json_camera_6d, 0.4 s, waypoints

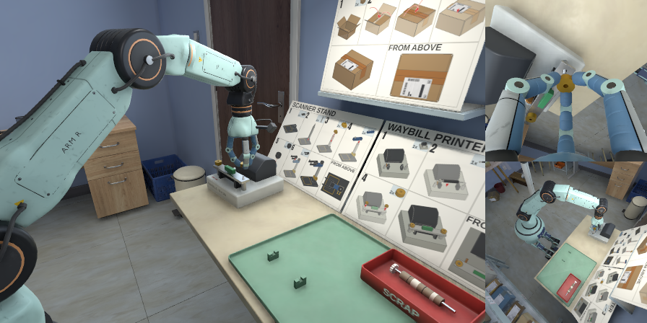R 6 3 901, 5 93 36, -77 27 -57, 19, tips 0 -17 147, 15 9 147, -16 9 146. Base. Camera 488, -5 -93 -37
{"arm": {"position": [0.006, 0.003, 0.901], "rotation": [0.630, 0.250, -0.735, -0.774, 0.268, -0.573], "gripper": 0.019, "thumb": [0.000, -0.017, 0.147], "index": [0.015, 0.009, 0.147], "middle": [-0.016, 0.009, 0.146]}, "base": [0.000, 0.000, 0.000]}

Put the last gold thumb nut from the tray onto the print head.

{"arm": {"position": [-0.001, 0.001, 0.905], "rotation": [0.685, 0.239, -0.688, -0.727, 0.283, -0.626], "gripper": 0.005, "thumb": [0.000, -0.006, 0.141], "index": [0.002, 0.000, 0.139], "middle": [-0.003, 0.001, 0.139]}, "base": [0.000, 0.000, 0.000]}
